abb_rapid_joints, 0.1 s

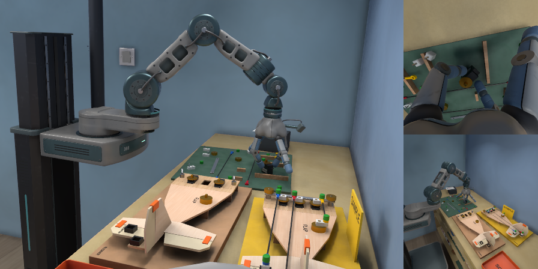R joints 0 -22 37 95 0 48 161, 617 165 849, 0 0 -100, -74 -67 0, 31, tips 0 -25 158, 124 0 138, 0 25 157, -124 0 138. Torso joints 576. Base. Camera 848 -1126 1254, -34 91 -24, 93 35 4
MoveAbsJ [-0.2,-22.4,37.1,94.8,-0.2,48.1,160.8], vmax, fine, tool0;
g_MoveTo 30.9;
Set_thumb [0.0,-24.8,157.8];
Set_index [123.8,0.0,138.4];
Set_middle [0.0,25.2,157.4];
Set_ring [-123.9,0.0,138.2];
Set_torso [576.1];
Set_base [0.0,0.0,0.0];

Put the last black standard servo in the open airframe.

g_MoveTo 24.3;
Set_thumb [0.0,-18.8,157.8];
Set_index [123.1,0.0,138.5];
Set_middle [0.0,20.2,157.4];
Set_ring [-124.2,0.0,137.9];
